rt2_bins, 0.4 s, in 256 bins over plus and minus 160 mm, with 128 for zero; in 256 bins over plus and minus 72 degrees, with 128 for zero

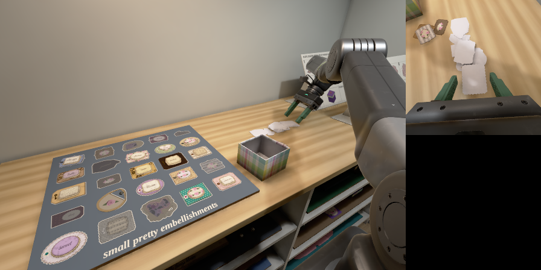R 598 -461 38, 13 59 -80, 97 -24 -2, 69. Base. Camera 85 276 403, 77 -41 -49, -48 -88 -1

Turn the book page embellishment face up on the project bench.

0 128 128 130 119 130 128 55 128 128 128
